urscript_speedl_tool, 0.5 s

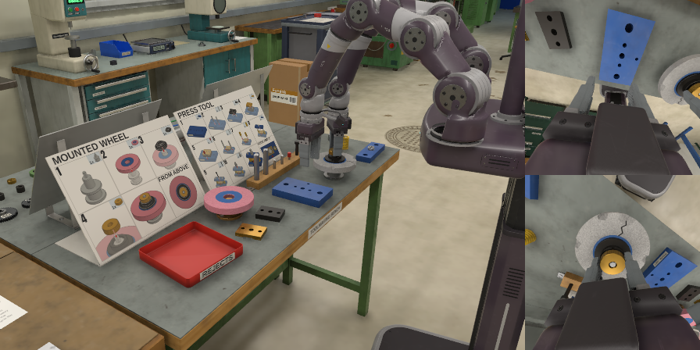R 251 611 1545, 0 100 0, 11 0 -99, 43. L 144 568 1365, 0 100 -1, 51 1 86, 62. Base. Camera 711, 0 42 91, 100 0 0

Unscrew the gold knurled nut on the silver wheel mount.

speedl(in_tool([0.000, 0.000, 0.000, 0.02, 0.00, -2.17]), a=5) # right
rq_move(165) # right
speedl(in_tool([0.000, 0.000, 0.000, 0.00, 0.00, 0.00]), a=5) # left
rq_move(87) # left
set_base([0.000, 0.000, 0.000])
